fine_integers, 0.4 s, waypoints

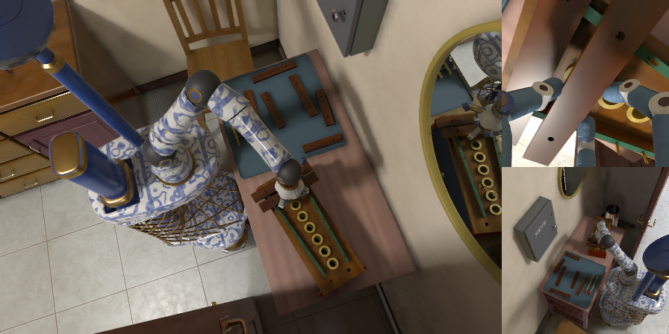R 426 -249 172, -1 -1 -100, 22 -98 0, 39, tips 0 -31 147, 21 14 145, -22 14 145. Base. Camera 340 -539 1400, -1 33 -94, 95 -30 -11
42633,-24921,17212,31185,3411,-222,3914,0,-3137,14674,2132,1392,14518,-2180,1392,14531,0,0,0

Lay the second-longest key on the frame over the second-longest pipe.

42617,-24903,16298,31189,3402,-211,2416,0,-2136,14357,2132,793,14407,-2148,737,14424,6,-12,-1
